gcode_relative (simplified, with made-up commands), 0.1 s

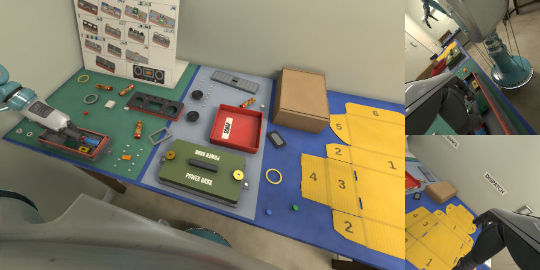R 314 -453 313, 0 0 -100, 100 0 0, 96, tips 15 -12 123, 21 106 124, 4 106 125. L 296 492 23, -2 1 -100, -6 100 1, 6, tips 18 -31 106, 19 -60 107, 6 -45 63. Base. Head 18 57. Camera 157 22 470, 52 17 -84, 31 -95 0

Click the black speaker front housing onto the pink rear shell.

T2 G91 G1 X0.1 Y0.3 Z9.3 A0.0 B0.0 C0.0 S8.9
T2 M100 (index) -1.1 -1.0 0.1
T2 M100 (middle) 0.0 0.0 3.0
